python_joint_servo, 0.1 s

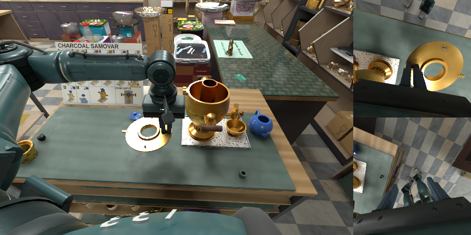R joints 135 70 -113 124 114 -98 87, 336 -288 311, -1 0 -100, -57 -82 0, 72. L joints 89 52 -91 117 88 -88 -94, 402 195 163, 1 0 -100, -35 94 -1, 7. Torso joints 481. Base. Head 23 44. Camera 105 33 542, 66 28 -70, 39 -92 0
right.servo_j([2.358, 1.216, -1.969, 2.164, 1.984, -1.718, 1.527])
right.gripper.move(0.072)
left.servo_j([1.549, 0.904, -1.594, 2.050, 1.530, -1.535, -1.641])
left.gripper.move(0.007)
torso.move(0.481)
base.move(0.000, 0.000, 0.000)
head.move(0.406, 0.769)

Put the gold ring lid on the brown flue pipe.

right.servo_j([2.358, 1.217, -1.969, 2.165, 1.984, -1.718, 1.527])
left.servo_j([1.619, 0.899, -1.534, 2.045, 1.620, -1.622, -1.641])
left.gripper.move(0.000)
